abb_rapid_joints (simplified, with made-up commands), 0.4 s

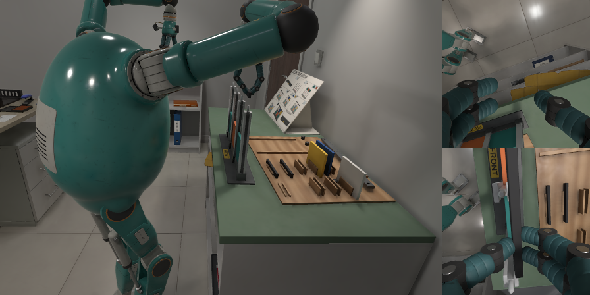R joints 108 85 -71 124 115 -96 104, 348 -246 305, 5 -3 -100, 77 -64 5, 2, tips 0 -9 144, 12 10 146, -12 10 147. L joints 148 82 -117 109 -53 90 72, 379 268 359, 0 1 -100, 89 45 0, 35, tips 0 27 145, 12 -26 147, -12 -26 147. Torso joints 480. Base. Camera -352 -835 482, 65 65 -40, 72 -69 6
T_ROB_R: MoveAbsJ [108.4,85.2,-70.7,123.5,114.7,-96.2,103.8], v10, fine, tool0;
T_ROB_R: g_MoveTo 2.0;
T_ROB_R: Set_thumb [0.0,-8.8,144.5];
T_ROB_R: Set_index [11.5,10.3,146.3];
T_ROB_R: Set_middle [-11.5,10.3,146.8];
T_ROB_L: MoveAbsJ [148.0,81.6,-117.3,108.5,-53.5,89.6,72.1], v10, fine, tool0;
T_ROB_L: g_MoveTo 35.3;
T_ROB_L: Set_thumb [0.0,26.5,145.3];
T_ROB_L: Set_index [11.5,-25.9,147.2];
T_ROB_L: Set_middle [-11.5,-25.9,146.8];
Set_torso [480.2];
Set_base [0.0,0.0,0.0];

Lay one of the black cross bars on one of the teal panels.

T_ROB_R: MoveAbsJ [108.1,87.7,-70.3,126.2,114.7,-96.0,103.9], v30, fine, tool0;
T_ROB_R: g_MoveTo 0.0;
T_ROB_R: Set_thumb [0.0,20.2,126.4];
T_ROB_R: Set_index [11.5,-14.4,132.5];
T_ROB_R: Set_middle [-11.5,-15.9,132.2];
T_ROB_L: MoveAbsJ [148.0,81.6,-117.3,108.6,-53.4,89.6,72.2], v10, fine, tool0;
T_ROB_L: g_MoveTo 35.7;
T_ROB_L: Set_thumb [0.0,26.6,145.3];
T_ROB_L: Set_index [11.5,-26.9,147.1];
T_ROB_L: Set_middle [-11.5,-26.0,146.7];
Set_base [0.1,0.1,0.0];
